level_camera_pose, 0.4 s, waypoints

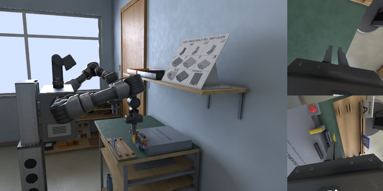R -61 482 1319, 0 100 0, -93 0 -37, 2. L -231 430 1658, 0 100 0, -92 0 -39, 18. Base. Camera 1381, 0 17 99, 100 -1 0
R485620580500600500407500463002 L442607664500600500408500461018 B500500500

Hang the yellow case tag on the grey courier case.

R491623583500600501407501464003
